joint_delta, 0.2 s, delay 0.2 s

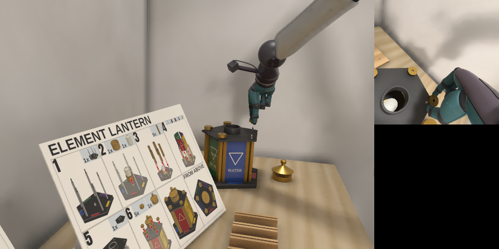R joints 11 22 -18 110 -43 32 86, 451 -281 989, 0 0 -100, 20 -98 0, 12, tips 16 24 124, 16 59 126, 7 45 64, -10 43 57, -22 42 51. Torso joints 684. Base. Camera 432 821 1255, 20 -94 -26, -98 -21 3

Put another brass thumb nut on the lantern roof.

R499513494503493485511488t500508499i501491498m500500499r500500500l500500500 B500500500
